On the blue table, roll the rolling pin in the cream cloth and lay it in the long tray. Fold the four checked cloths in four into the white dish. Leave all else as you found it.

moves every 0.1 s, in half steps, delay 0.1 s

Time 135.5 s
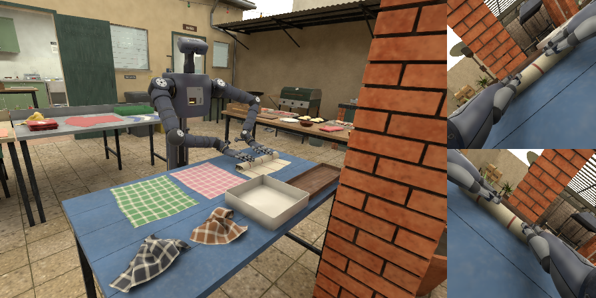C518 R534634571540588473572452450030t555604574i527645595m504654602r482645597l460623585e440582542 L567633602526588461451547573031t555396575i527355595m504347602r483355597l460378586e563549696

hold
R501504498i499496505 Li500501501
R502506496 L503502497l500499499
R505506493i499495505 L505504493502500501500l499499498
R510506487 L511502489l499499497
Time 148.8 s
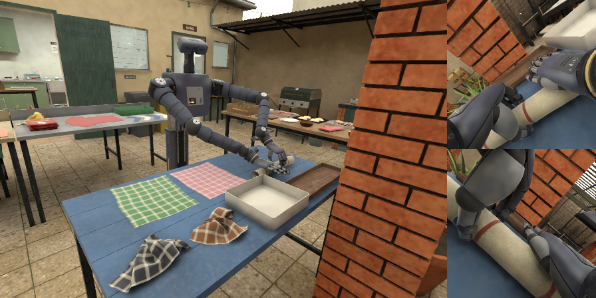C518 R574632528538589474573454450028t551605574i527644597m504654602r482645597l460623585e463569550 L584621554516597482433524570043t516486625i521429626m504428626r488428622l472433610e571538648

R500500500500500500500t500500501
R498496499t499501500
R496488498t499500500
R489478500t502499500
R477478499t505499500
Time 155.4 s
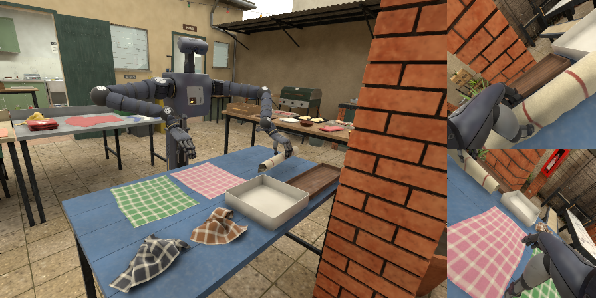C518 R457597519506600496578493438096t515488623i521606624m504607625r488607622l472604602e356531524 L592605551517597483433524571043t517487625i521429626m504429626r488430621l472435609e572527649

L545478480
L544488477
L545494476
L546498474e491496466
L545498471i500520495e489498460
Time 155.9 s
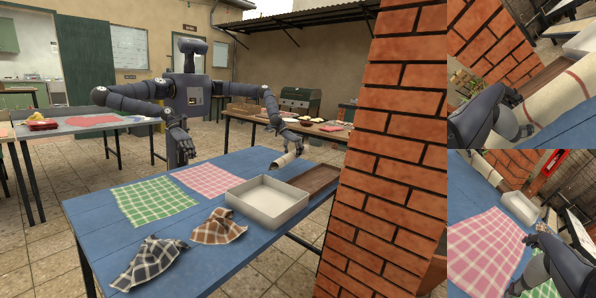C518 R457596519506600496578493438096t515488623i521606624m504607625r488607622l472604602e356531524 L607601544516597483433524571043t517487625i521429626m503429626r488430621l472435609e570526642

L540496473e489504465
L531498478e489506469
L521496485e491500475
L514496493
L506496496
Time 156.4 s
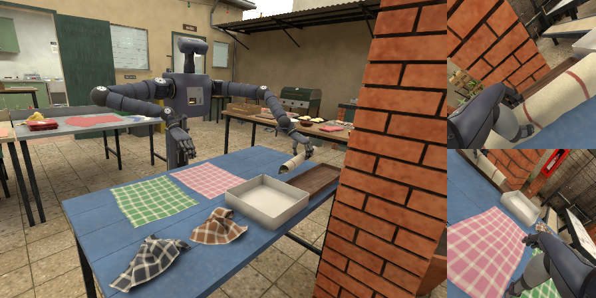C518 R457597519506600496578493438096t515488623i521606624m504607625r488607622l472604602e357531524 L614601538516597483433524571043t517487625i522429626m504429626r488430621l472435609e568526634

hold
hold
hold
hold
Lt501465492 B501500500
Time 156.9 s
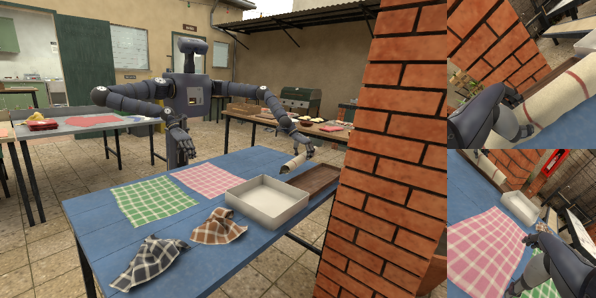C518 R457597519506600496578493438096t515488623i521606624m504607625r488607622l472604602e357531524 L615601538517597483433524571043t517487625i522429626m504429626r488430621l472435609e568526633

B503500500
B505500500
B506500500
Li499519495 B507500500
B508500500
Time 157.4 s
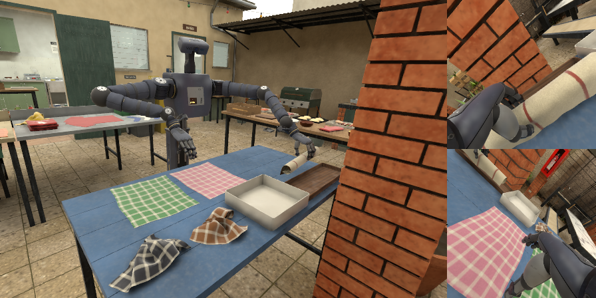C518 R458597517506600496578493438096t515488623i521606624m504607625r488607622l472604602e358531522 L617601536517597483433524571043t517487625i522429626m504429626r488430621l472435609e569526631

B508500500
Lt501466492 B509500500
B510500500
B510500500
B510500500
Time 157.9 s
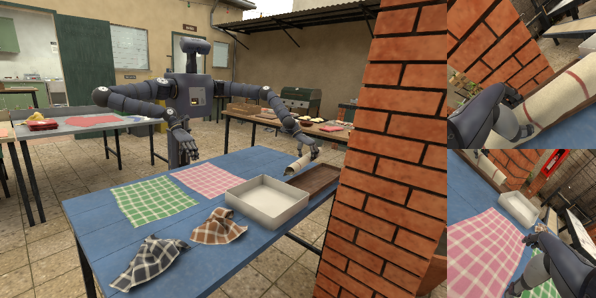C518 R461597513506600496578493438096t515488623i521606624m504607625r488607622l472604602e362531518 L620601533517597483433524570043t517487625i522429626m504429626r488430621l472435609e573526628

B510500500
B510500500
B509500500
B508500500
B507500500
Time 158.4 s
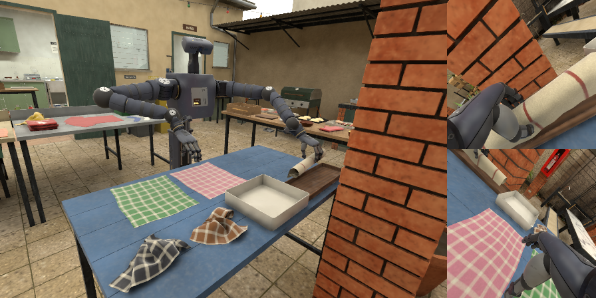C518 R465597509506600496578493438096t515488623i521606624m504607625r488607622l472604602e365531515 L623601529517597483433524570043t517487625i522429626m504429626r488430621l472435609e576526624

B506500500
B504500500
B503500500
hold
B502500500
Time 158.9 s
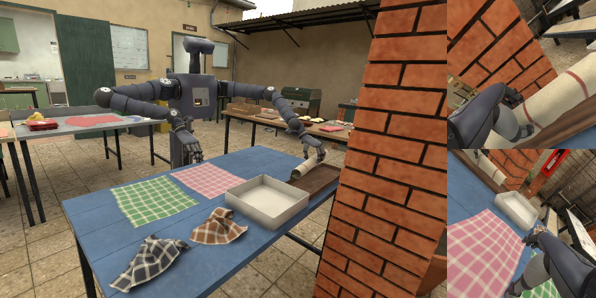C518 R467597507506600496578493438096t515488623i521606624m504607625r488607622l472604602e367531513 L625601527517597483433524571043t517487625i522429626m504429626r488430621l472435609e578526622

B503500500
B505500500
B506500500
B505500500
hold
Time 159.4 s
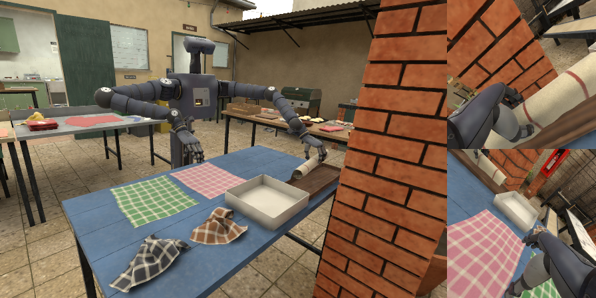C518 R468597506506600496578493438096t515488623i521606624m504607625r488607622l472604602e368531511 L626601525517597483433524571043t517487625i522429626m504429626r488430621l472435609e579526620

hold
hold
hold
hold
hold
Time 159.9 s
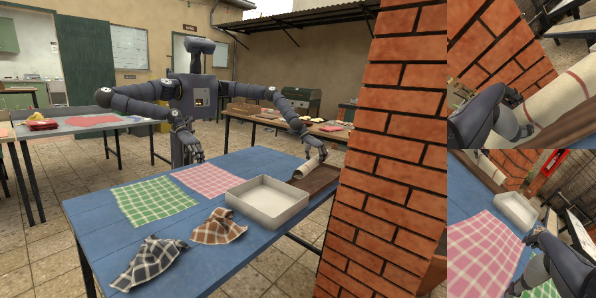C518 R468597506506600496578493438096t515488623i521606624m504607625r488607622l472604602e368531511 L626601525517597483433524571043t517487625i522429626m504429626r488430621l472435609e579526620

hold
hold
hold
hold
hold
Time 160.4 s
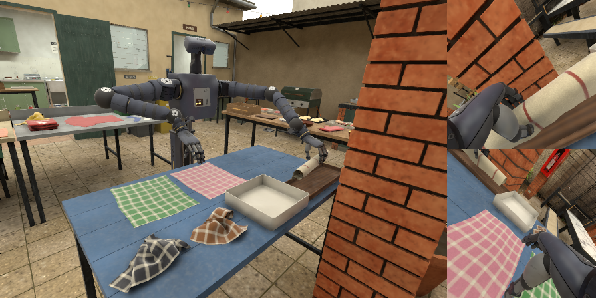C518 R468597505506600496578493438096t515488623i521606624m504607625r488607622l472604602e368531511 L626601525517597483433524570043t517487625i522429626m504429626r488430621l472435609e579526620

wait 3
L501498498i499518495
L503500497
L509502493
L513504490i499519495
L516510487
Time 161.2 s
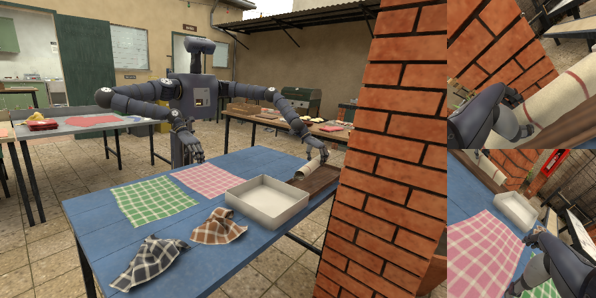C518 R468597506506600496578493438096t515488623i521606624m504607625r488607622l472604602e368531511 L629602523517597483433524570043t517487625i521429626m504429626r488430621l472435609e578528618

L518514488
L518514488
L515516491
L509516493
L506518496498500499500
